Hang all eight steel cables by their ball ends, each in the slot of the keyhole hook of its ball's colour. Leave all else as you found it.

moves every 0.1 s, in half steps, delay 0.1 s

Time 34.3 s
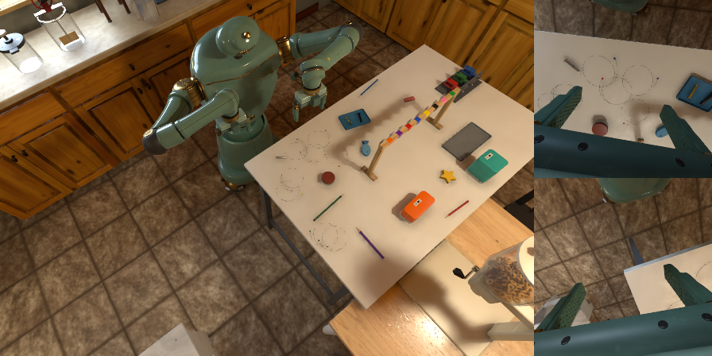C562 R452754434500600500587500549110e389715403 L528741448500600499587501550110e569696507

hold
R499494498497500499500 L503496503497500499500
R501486491494498496500 L513490505496498495500
R503472481490496491500 L527478508490496491500
R507456469484494487500 L542466513484494487500
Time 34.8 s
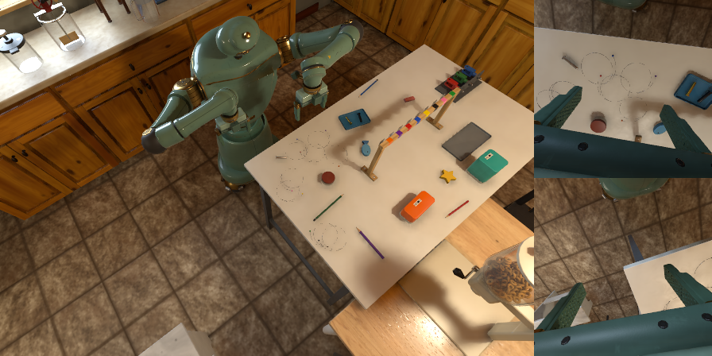C562 R452752432502600497587500550110e388714403 L531739449502600497586500550110e570695509

R510440457478492483500 L557456518478492483500
R511428448473492481500 L569448521473492481500
R511422443470490480500 L575442523472492479500
R513418443468490481500 L576440523470490480500
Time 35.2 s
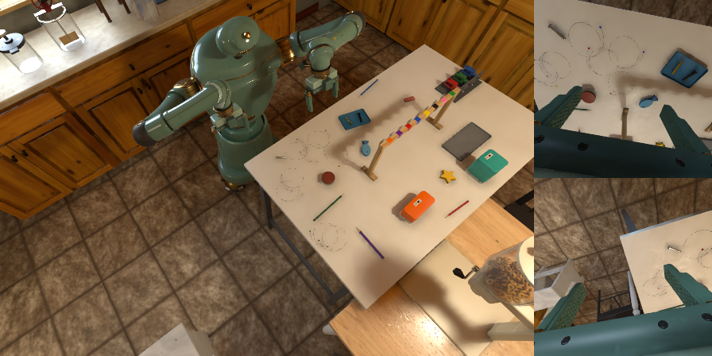C562 R455738422516597481583498556110e383707407 L544729453515597479583499556110e573694521

R510424446469492482500 L570444519473490481500
R510436455473494483500 L561450518475492482500
R505452465479494487500 L545462514481494486500
R502468480486496493500 L528476510488496492500
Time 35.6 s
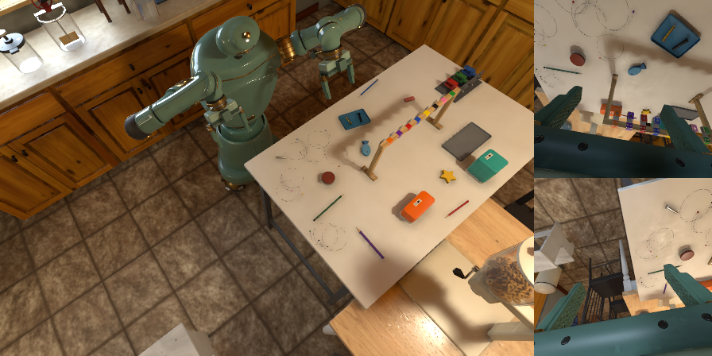C562 R457723411530588463579499561110e377702410 L559717457530588462579500561110e576696534

R502484488 L515488505494498496500
R500494496497500499500
hold
hold
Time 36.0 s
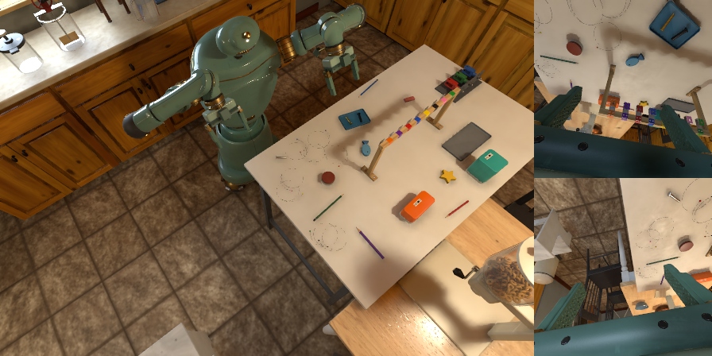C562 R457720409532585459578500562110e376701411 L562715457532585459578500562110e577698537

L498498501
hold
hold
L498498501
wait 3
R499492503 L499492503
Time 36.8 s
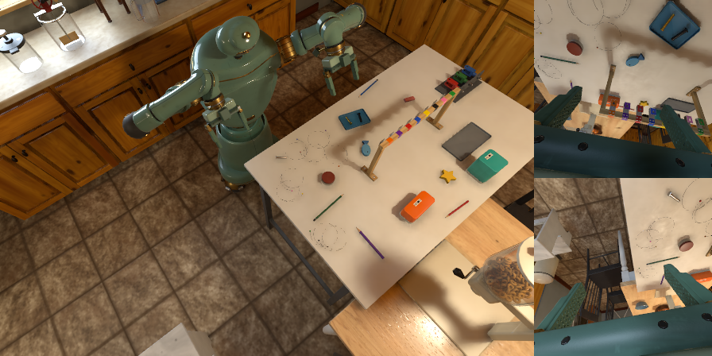C562 R457720409532585459578500562110e376701411 L562715457532585459578500562110e577697537

R498478505e494476511 L498476505499500498500e493478509
R498460505497500499500e491456519 L496458506e488458513
R496448506e491448521 L496446506e486448512
R497454503e492452518 L497454503e487452512
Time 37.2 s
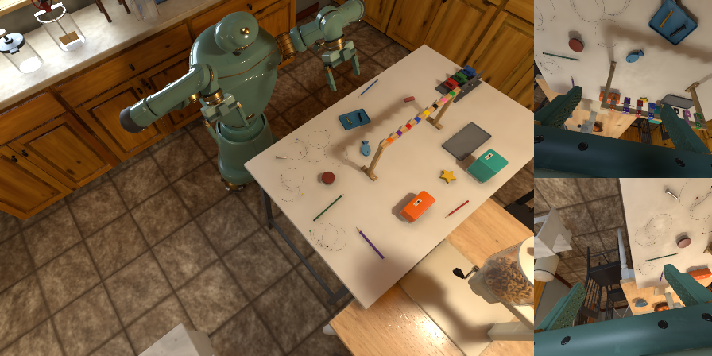C562 R457713410533585458578500562110e375696414 L562708458533585459578500562110e575692539

R500462500e493456516 L500464500e491458510
R501464497e495458513 L501464497e491458510
R502464499e495458513 L501464497e490458508
R501474497500500500500e496464510 L502472499e494464507
